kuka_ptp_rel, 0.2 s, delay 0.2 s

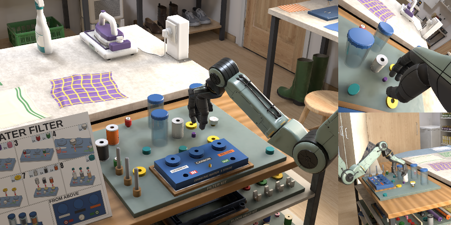R joints -34 22 100 -18 -90 27, 612 300 96, -1 0 -100, 100 3 -1, 26, tips 19 34 149, 30 79 150, 8 79 150, -13 48 80. Torso joints 689. Base. Camera -702 811 927, 83 -26 -49, -29 -96 0

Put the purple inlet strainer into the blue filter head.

PTP_REL {A1 0.03, A2 -0.02, A3 -1.99, A4 -0.17, A5 1.73, A6 1.31}
